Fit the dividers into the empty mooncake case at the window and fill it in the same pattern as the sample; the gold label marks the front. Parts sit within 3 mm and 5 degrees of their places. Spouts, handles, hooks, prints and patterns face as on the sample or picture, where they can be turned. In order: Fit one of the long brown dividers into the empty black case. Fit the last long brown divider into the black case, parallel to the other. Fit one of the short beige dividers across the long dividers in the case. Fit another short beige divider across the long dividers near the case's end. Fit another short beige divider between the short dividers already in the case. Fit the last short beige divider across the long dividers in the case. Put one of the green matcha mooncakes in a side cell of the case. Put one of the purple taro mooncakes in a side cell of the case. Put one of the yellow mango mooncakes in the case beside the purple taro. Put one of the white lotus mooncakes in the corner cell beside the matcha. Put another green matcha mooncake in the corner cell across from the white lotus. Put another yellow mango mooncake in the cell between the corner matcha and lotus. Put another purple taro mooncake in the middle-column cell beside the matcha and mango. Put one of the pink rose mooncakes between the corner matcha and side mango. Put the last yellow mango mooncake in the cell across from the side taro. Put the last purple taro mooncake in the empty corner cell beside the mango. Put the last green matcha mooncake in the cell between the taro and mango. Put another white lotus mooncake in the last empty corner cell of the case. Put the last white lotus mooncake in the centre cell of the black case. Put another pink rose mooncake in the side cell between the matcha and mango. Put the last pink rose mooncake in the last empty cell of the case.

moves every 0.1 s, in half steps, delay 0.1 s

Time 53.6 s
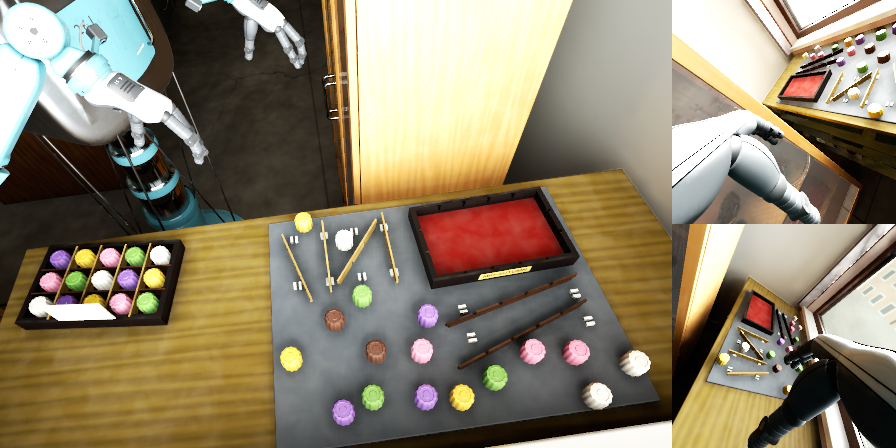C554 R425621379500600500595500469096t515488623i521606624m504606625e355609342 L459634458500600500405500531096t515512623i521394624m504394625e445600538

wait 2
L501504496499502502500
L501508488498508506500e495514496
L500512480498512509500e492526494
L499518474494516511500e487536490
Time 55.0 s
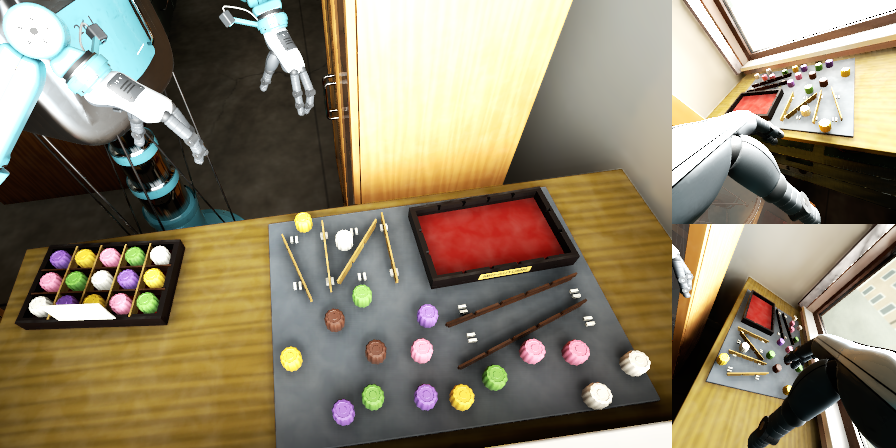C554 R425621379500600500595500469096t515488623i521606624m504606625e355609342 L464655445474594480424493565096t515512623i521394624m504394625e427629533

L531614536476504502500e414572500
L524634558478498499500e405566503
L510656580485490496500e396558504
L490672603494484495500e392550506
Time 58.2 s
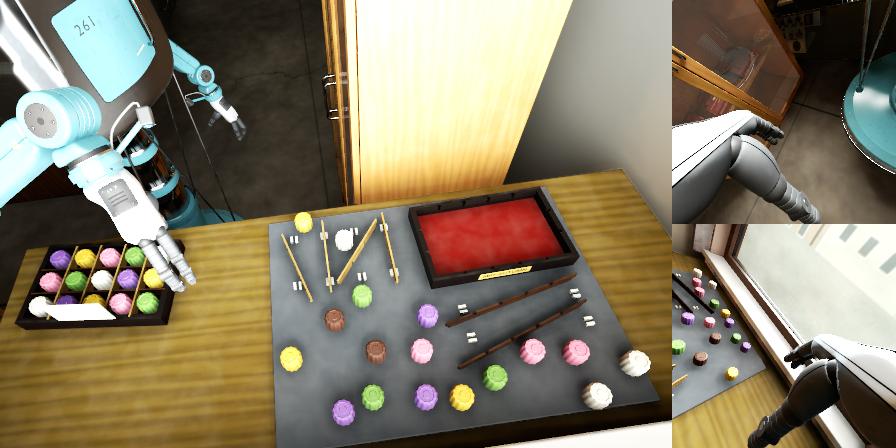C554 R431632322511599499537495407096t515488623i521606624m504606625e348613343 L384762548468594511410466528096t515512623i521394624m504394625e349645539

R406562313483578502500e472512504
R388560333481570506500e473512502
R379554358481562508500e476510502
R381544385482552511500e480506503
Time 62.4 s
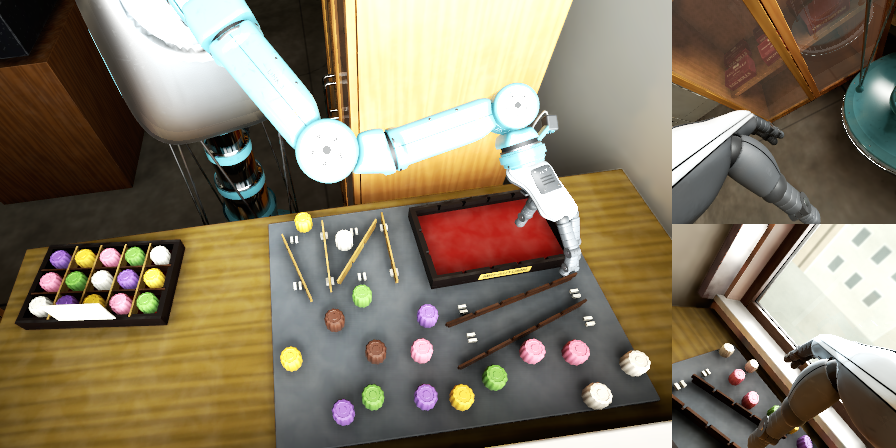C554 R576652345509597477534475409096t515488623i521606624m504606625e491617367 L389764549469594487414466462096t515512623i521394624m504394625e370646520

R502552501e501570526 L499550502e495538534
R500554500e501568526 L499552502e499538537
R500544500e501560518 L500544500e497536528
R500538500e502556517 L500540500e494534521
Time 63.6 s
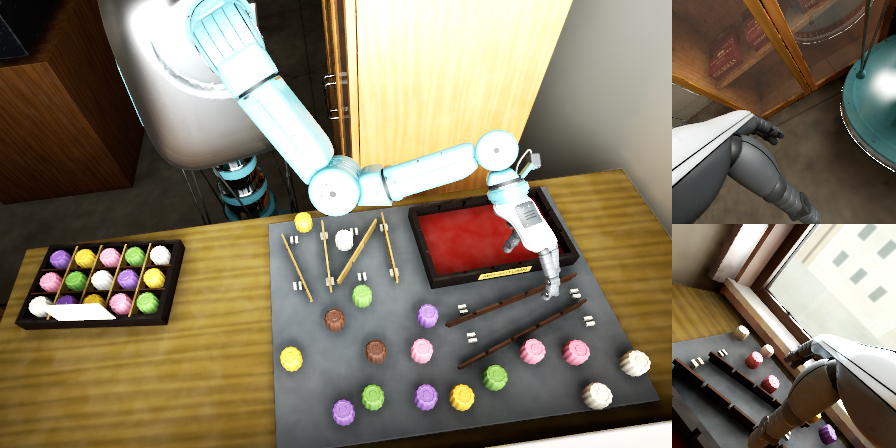C554 R576673345509597477534475409096t515488623i521606624m504606625e492651380 L389784549469594486414466462096t515512623i521394624m504394625e365663533

hold
R498506499502500501500t500505501i500495501m500495500
R499514494504500501500t500510501i500490501m500489500
R499528492508500503500t500511501i500488501m500488500
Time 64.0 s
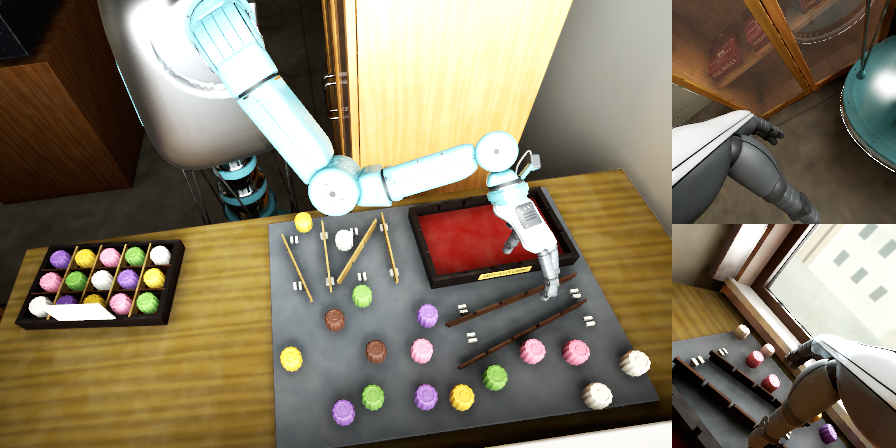C554 R576673344508597478534476409096t515491624i521602625m504603625e492651380 L389784549469594486414466462096t515512623i521394624m504394625e366663533

R498546489512502504500t500513500i500488500m500488500
R500558490515502506500t500512500i500489500m500488500
R502562491518502506500t500512500i500489500m500488500
R500558493516502505500t500513500i500489500m500488500
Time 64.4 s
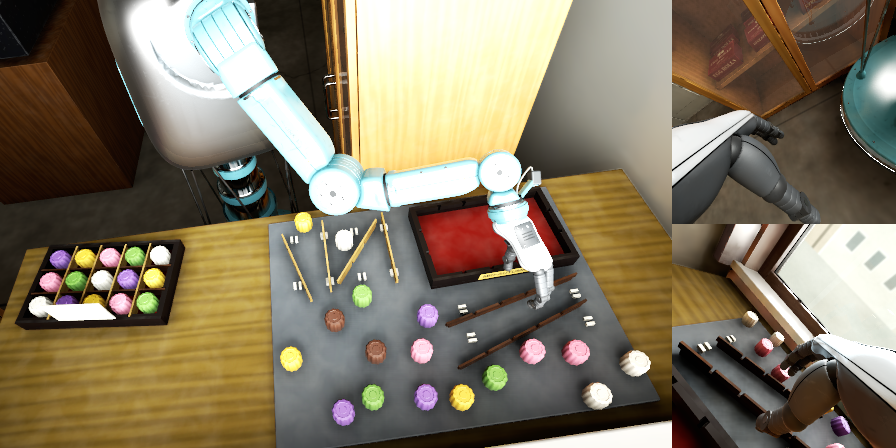C554 R576685342504599489534488407062t515508624i521585626m504585625e493651381 L389784549469594486414466462096t515512623i521394624m504394625e366663533

R498546496512500504500t500511500i500489500m500488500
R498528499508500503500t500510500i500488500m500488500
R500512500t500509500i500487500m500488500
Rt500509500i500494500m500495500
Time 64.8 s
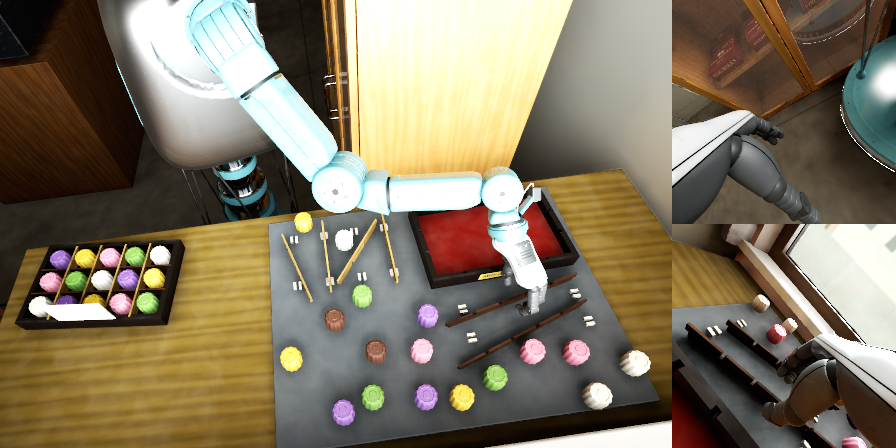C554 R576692342502600495534495406034t515521625i521570626m504570625e494651382 L389784549469594486414466462096t515512623i521394624m504394625e366663533

Rt500503500i500495500m500495500
Rt500504500
Rt500502499i500496499m500498499
Rt501511497i500492497m500496498
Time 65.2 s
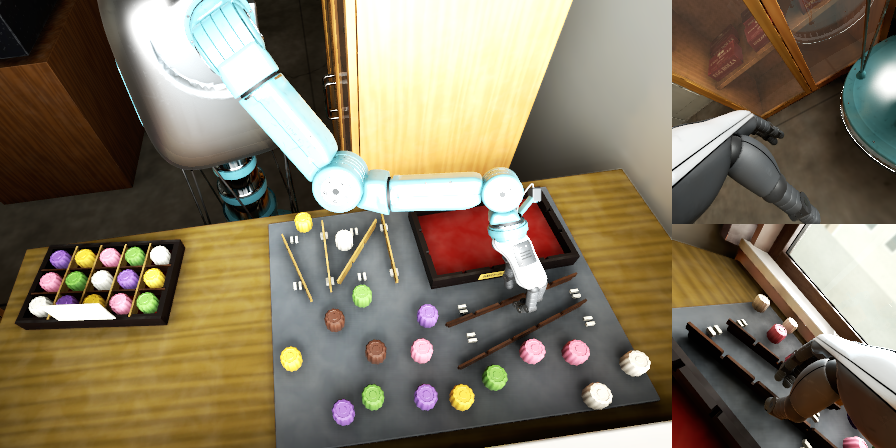C554 R576692342502600495534495406023t515527624i521565626m504565625e494651382 L389785549469594486414466462096t515512623i521394624m504394625e366663533

Rt500501500i500499500m500499500
Rt500506499i500497500m500498500
Rt501511497i500494498m500497499
Rt500498501i500503501m500501501
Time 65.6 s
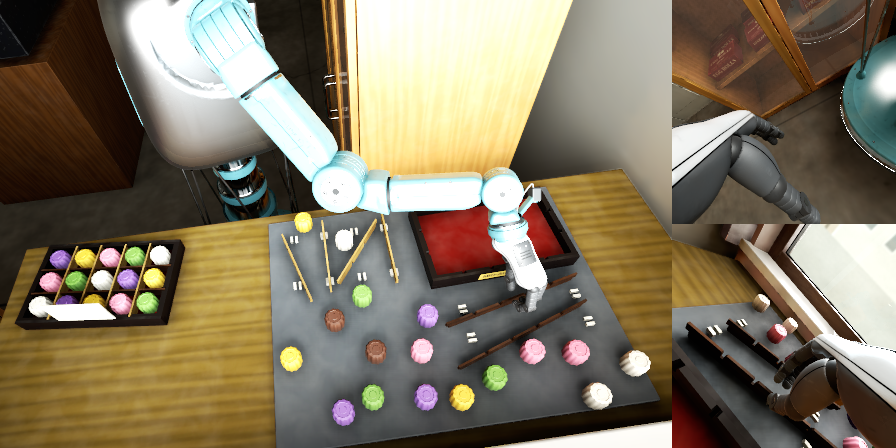C554 R576692342502600495534495406011t516535623i521559624m504563624e494651382 L389785549469594486414466462096t515512623i521394624m504394625e366663533

Ri500506501m500502501
hold
hold
hold
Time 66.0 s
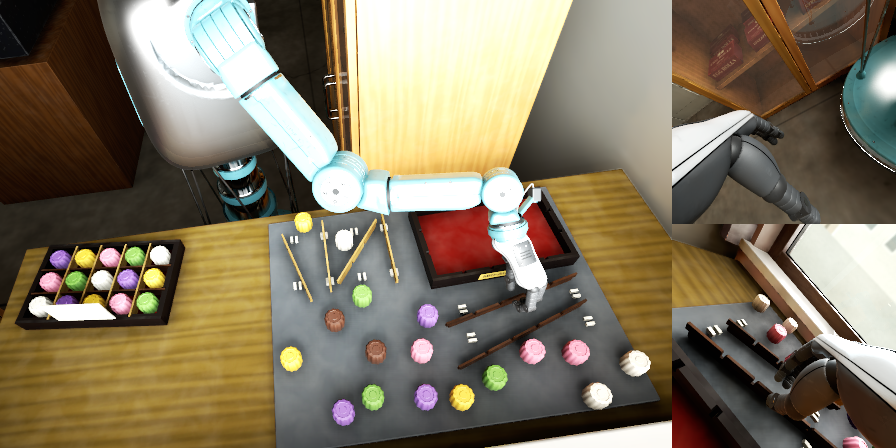C554 R576692342502600495534495406020t515529624i521565625m504565625e494651382 L389785549469594486414466462096t515512623i521394624m504394625e366663533

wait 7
R501516498t500506500i500496500m500495500
R500530497
R501528498i500496500m500495500
R500520500t500505500i500496500m500495500
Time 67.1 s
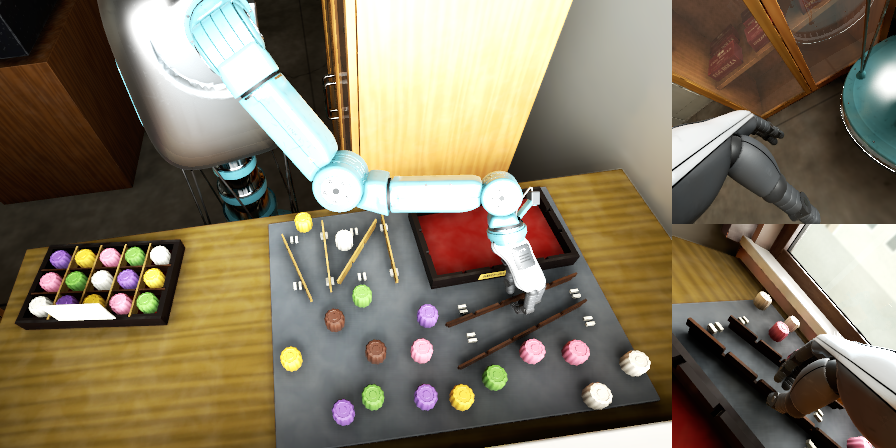C554 R576696342501600495534495406012t515534625i521561625m504560625e494651382 L389785549469594486414466462096t515512623i521394624m504394625e366663533

Rt500504500i500496500m500495500
Rt500505500i500495500m500495500
Rt500505500i500495500m500495500
Rt499500500i500495500m500499500
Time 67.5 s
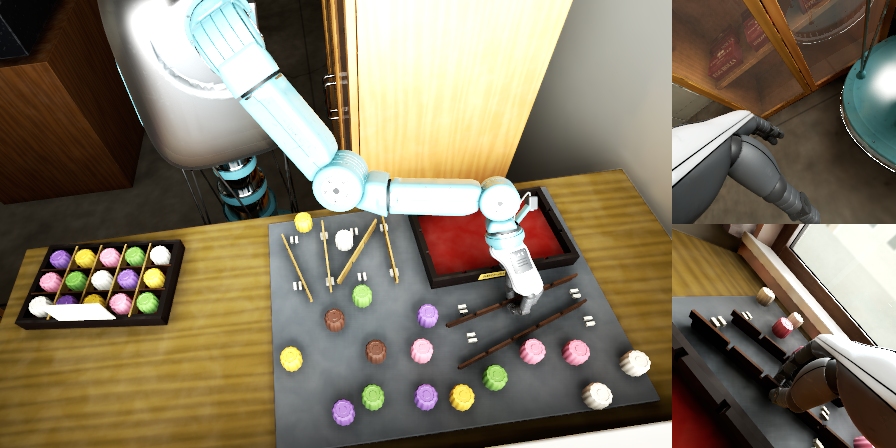C554 R576698342502600495534495406002t516538625i521556625m504555626e494651383 L389785549469594486414466462096t515512623i521394624m504394625e366663533

Ri500495500
Rt500506498i500499499m500497498
R500492500t501510497i500498498
R500480500
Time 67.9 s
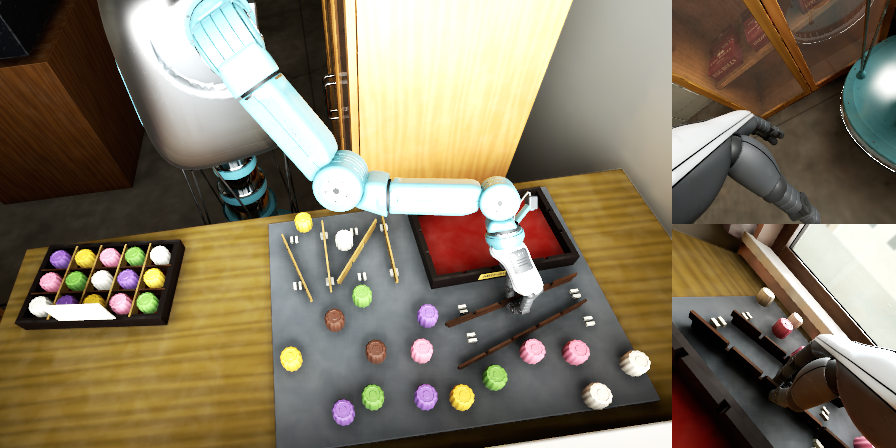C554 R576698342502600495534495406001t515537625i521554626m504554626e494651382 L389785549469594486414466462096t515512623i521394624m504394625e366663533

R501460498t500508498
R499446504t500507498i499496499m500497499
R497444533500506500500
R493452565500514500500
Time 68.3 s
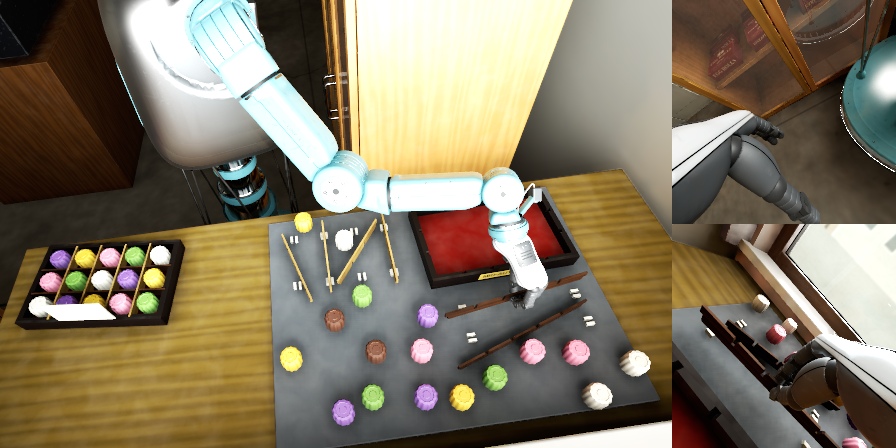C554 R576689343502600495533495406000t516540625i521556625m504554626e494651382 L389784549469594486414466462096t515512623i521394624m504394625e366663533

R492470587500516500500 L500500500
R492488594502516501500
R493502592502516501500
R493508582500514500500e507510540
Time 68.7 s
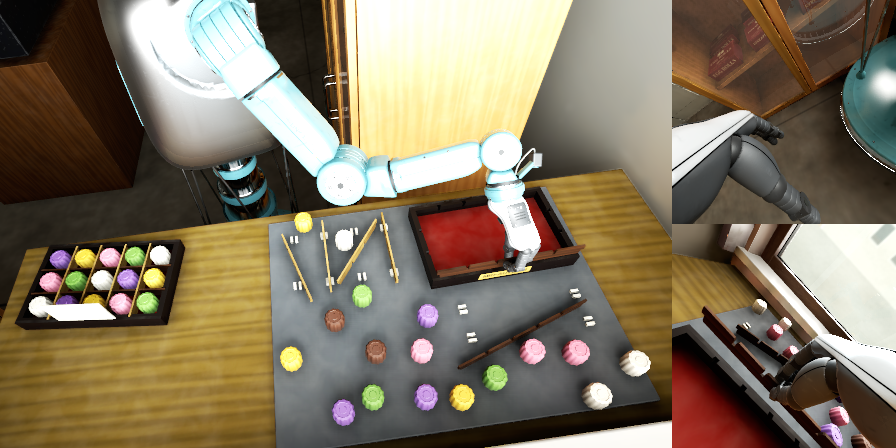C554 R574683361501600495522495403000t515540625i521555626m504554626e496654392 L389784549469594486414466462096t515512623i521394624m504394625e365663533

R494516561500510500500
R495518539502506501500
R498512519502504501500
hold
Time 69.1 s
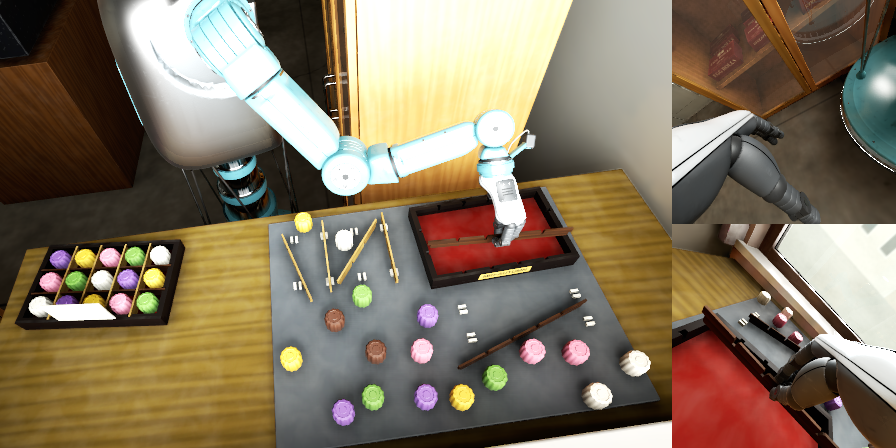C554 R573686373501600495515495401000t515540625i521555626m504554626e497655397 L389784549469594486414466462096t515512623i521394624m504394625e366663533

hold
R500500500
R500502500500498500500
R499506502500488503500
R499512502502480507500
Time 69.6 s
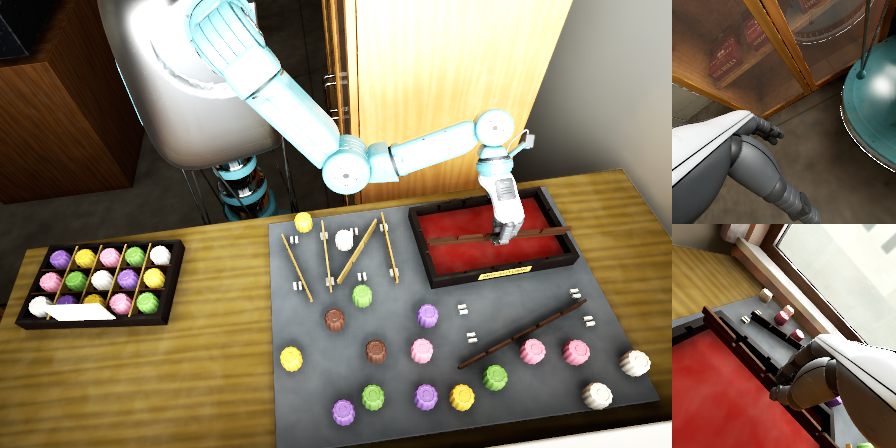C554 R573687373500600495518496402000t515540625i521555626m504554626e496656396 L389784549469594486414466462096t515512623i521394624m504394625e366663533

R500516500502484507500
R500518500
R499512502500498503500
hold
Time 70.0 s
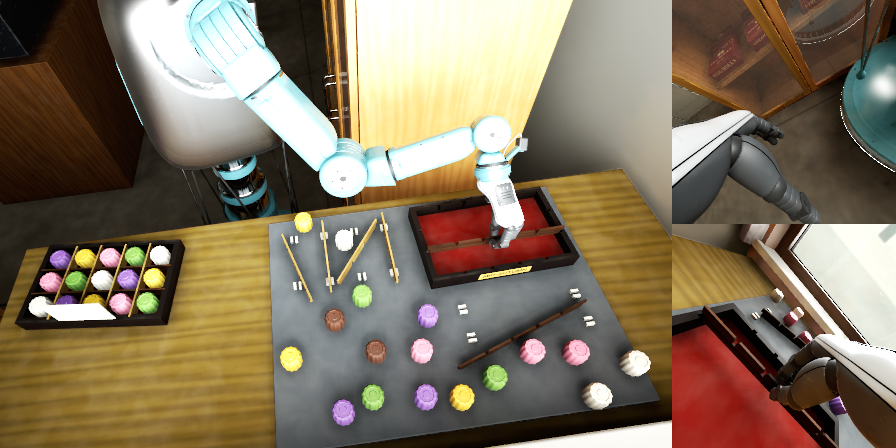C554 R572690373497600496526497403000t515540625i521555626m504554626e495656396 L389784549469594486414466462096t515512623i521394624m504394625e366663533

R500500500
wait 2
R500506500
R500512500
R503510500
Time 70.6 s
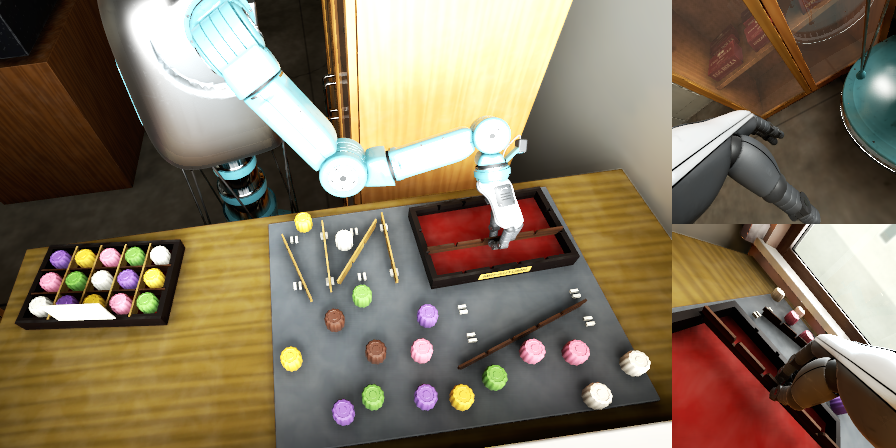C554 R572691374497600496526497403000t515540625i521555626m504554626e495656396 L389784549469594486414466462096t515512623i521394624m504394625e366663533

R504506501
R504508501500500497500t499506498i500495498
R500512500501500496500
R498514499501500496500
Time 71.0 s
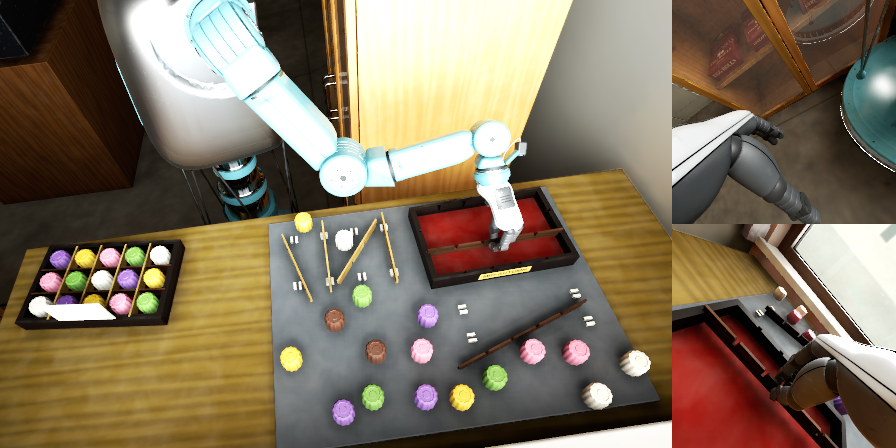C554 R573694373498600497526497403000t515540625i521555625m504554626e495657396 L389784549469594486414466462096t515512623i521394624m504394625e366663533

R500512500
hold
R499502502
hold
hold
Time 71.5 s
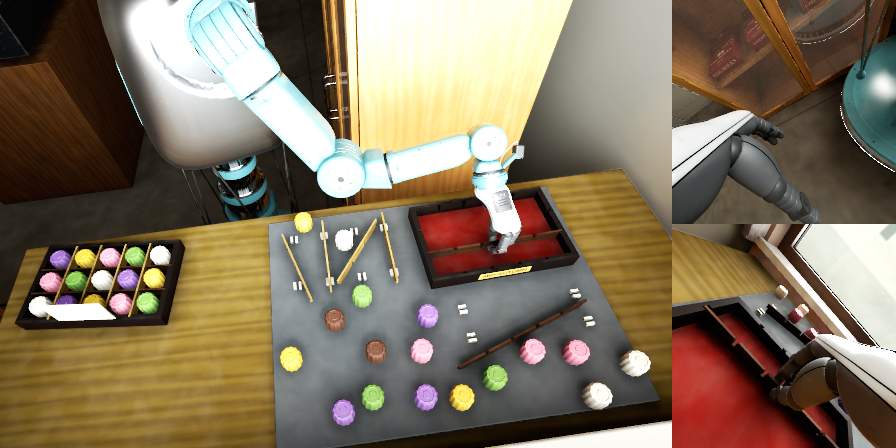C554 R573695374499600497526497403000t515540625i521555625m504554626e494657396 L389784549469594486414466462096t515512623i521394624m504394625e366663533

R500500500t500505499i500497499m500498499
R500498500t500502500i500499500m500499500
Rt500499500i500501500m500501500
Rt500499500i500501500m500501500
Rt500498500i500502500m500502500
R500498500t500497500i500502500m500503500
R500486500t500494500i500505500m500506500
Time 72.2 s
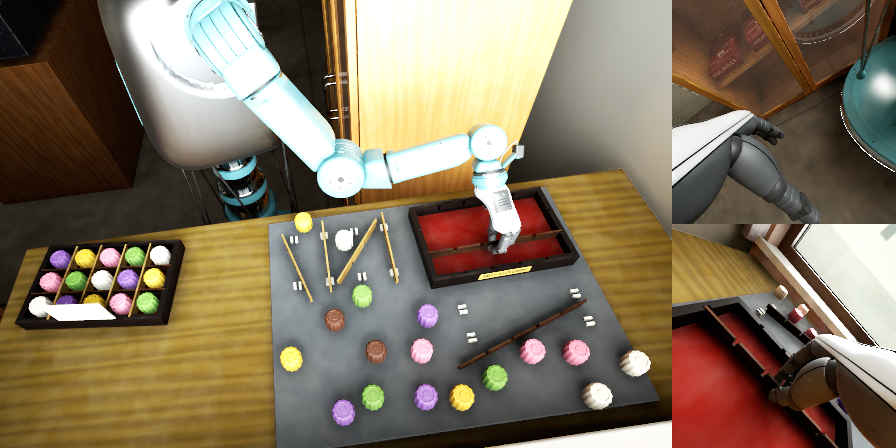C554 R573695374499600497526497403004t515538625i521557626m504556626e494657396 L389784549469594486414466462096t515512623i521394624m504394625e366663533

R501472496t500491500i500508500m500509500
R506460479500498500500i500506500
R511458458500494500500
R518466433498492499500
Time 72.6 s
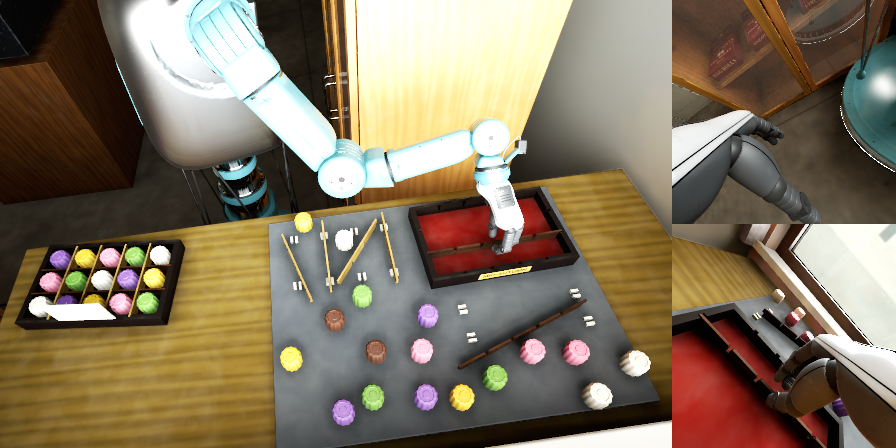C554 R574688371499600497527497404020t515529625i521565626m504565626e495655393 L389784549469594486414466462096t515512623i521394624m504394625e366663533

R522480414498492499500
R524490405500490497500
R525498404500490497500
R524502405498490499500
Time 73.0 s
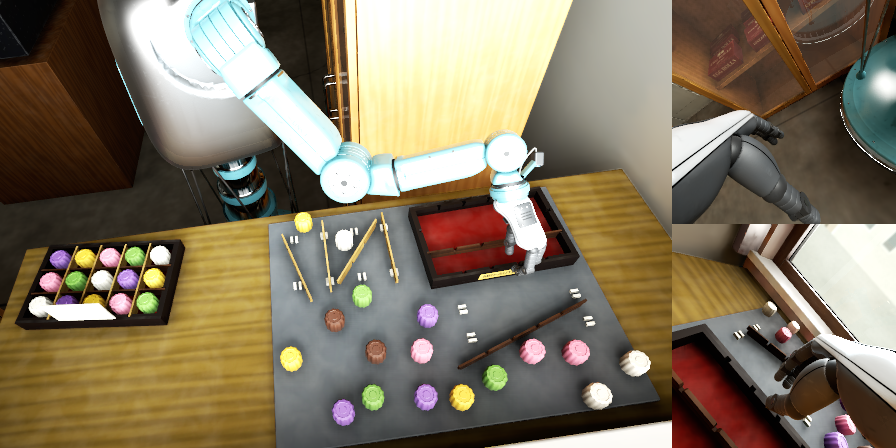C554 R578685352500600496533496406022t515528625i521565626m504565626e498649385 L389784549469594486414466462096t515512623i521394624m504394625e366663533

R524506408498490499500
R524516415500492497500
R520526427500492497500
R513532450498494499500
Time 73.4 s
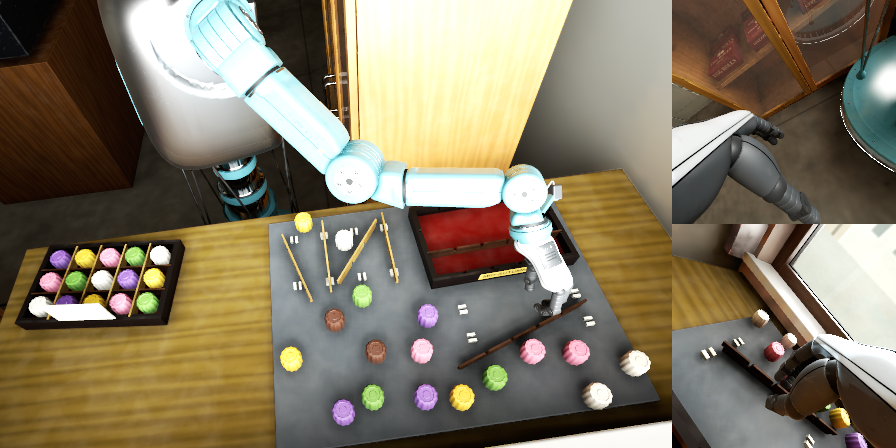C554 R584687334501600496539496408022t515528625i521565626m504565626e503639379 L389784549469594486414466462096t515512623i521394624m504394625e366663533

R508532473498496499500
R503520490
hold
hold
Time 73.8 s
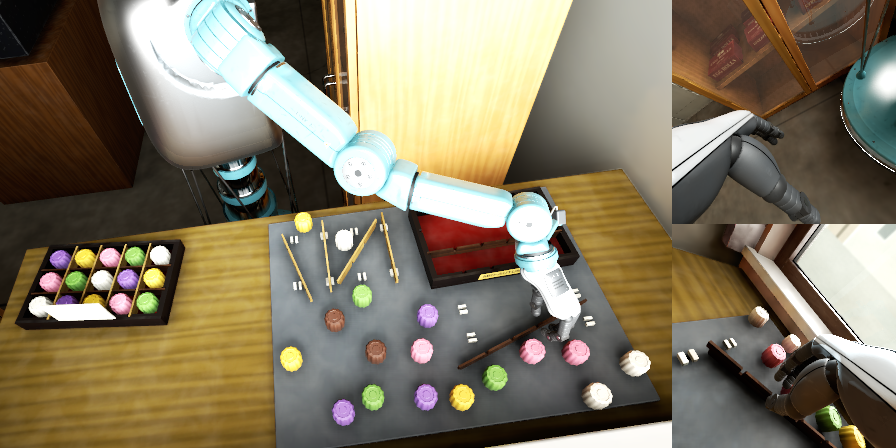C554 R585692328502600496542495409022t515528625i521565626m504565626e505636379 L389784549469594486414466462096t515512623i521394624m504394625e366663533

hold
R502516501t500506500i500496500m500496500
R500530500t500508500i500494500m500494500
R500530500t500508499i500494499m500494499
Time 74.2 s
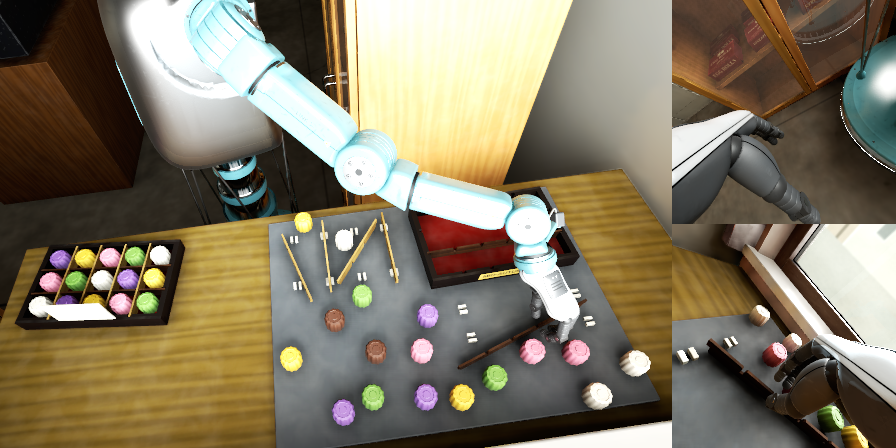C554 R585695328502600495542495409014t515533625i521562626m504562626e506636380 L389784549469594486414466462096t515512623i521394624m504394625e366663533

R500520500t500507499i500494499m500493499
R500510500t500506500i500495500m500494500
Rt500504500m500495500
Rt500501500i500496500
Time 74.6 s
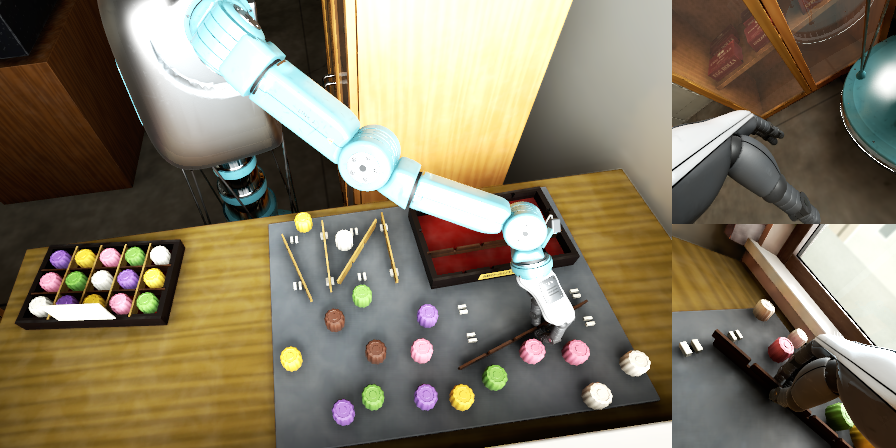C554 R585698328502600495542495409002t515539625i521556625m504556626e507635380 L389784549469594486414466462096t515512623i521394624m504394625e366663533

R500500500t500499499i500494500m501500499
Rt500507498i500498499m501498499
R500498500t501510497i499498498
R500490500m500497499
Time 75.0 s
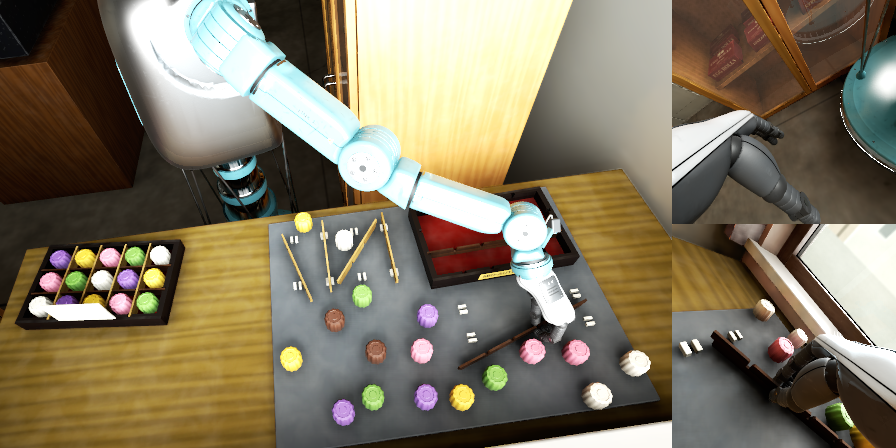C554 R585698328502600495542495409000t515539625i521555626m504555626e507635380 L389784549469594486414466462096t515512623i521394624m504394625e366663533

R500478500t501507498
R500456500i500496499
R500438507500502500500
R497436540500506500500
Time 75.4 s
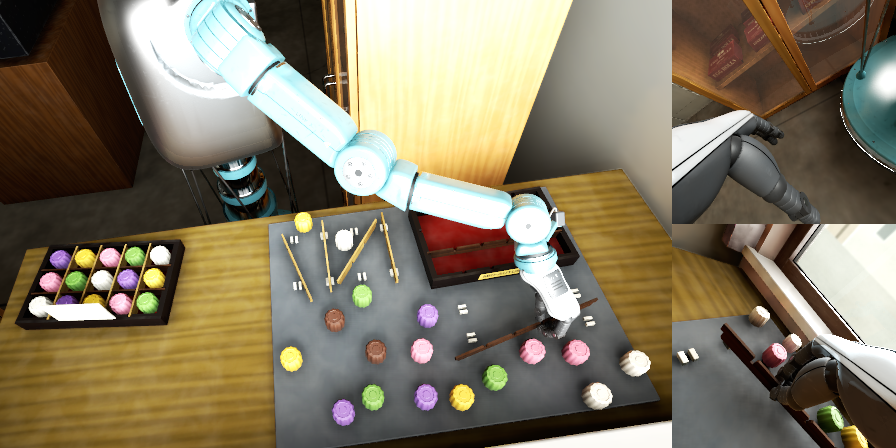C554 R585689329502600495541495409000t515540624i521556626m504555626e505637379 L389784549469594486414466462096t515512623i521394624m504394625e366663533

R494446578500512500500
R491466601500514500500
R489486610500514500500e492536537
R489498614502514501500
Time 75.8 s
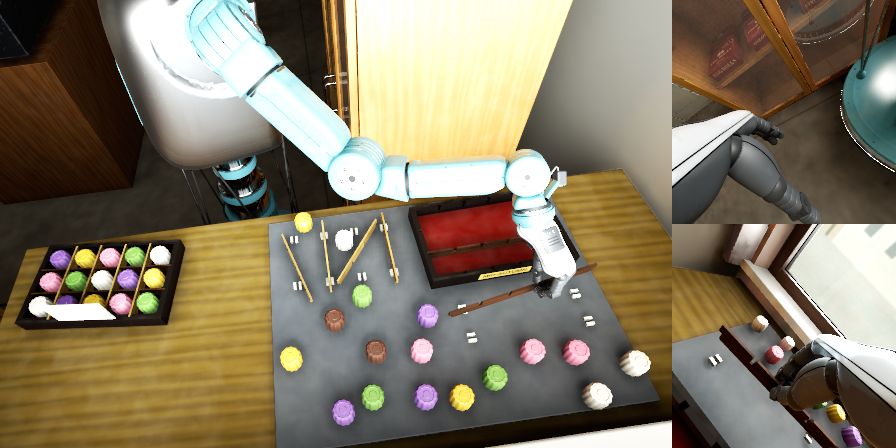C554 R583681345502600495534494406000t516540624i521556626m504555626e502643383 L389784549469594486414466462096t515512623i521394624m504394625e366663533

R489500614502516501500
R490500616500516500500
R491502614499514502500
R493506605500512503500
